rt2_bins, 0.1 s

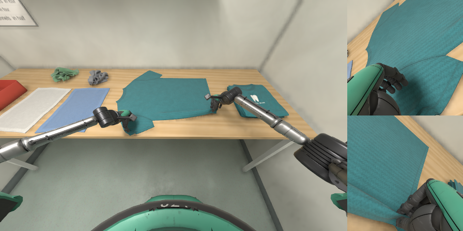R 620 -248 842, 0 0 -100, 100 -1 0, 0, tips 15 36 125, 21 51 126, 3 50 125, -12 47 122, -28 49 109. L 493 248 842, 1 -1 -100, -100 0 -1, 60, tips 14 -9 124, 21 -84 126, 4 -85 125, -13 -85 122, -27 -87 109. Base. Head 0 46. Camera 105 0 1371, 66 0 -76, 0 -100 0

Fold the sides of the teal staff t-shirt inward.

0 128 128 128 128 128 128 255 128 128 128 128 128 128 128 128 128 128 128 128 128 128 128 128 128 127 128 128 128 93 128 128 128 128 128 128 128 128 128 128 128 128 128 128 128 128 128 128 128 128
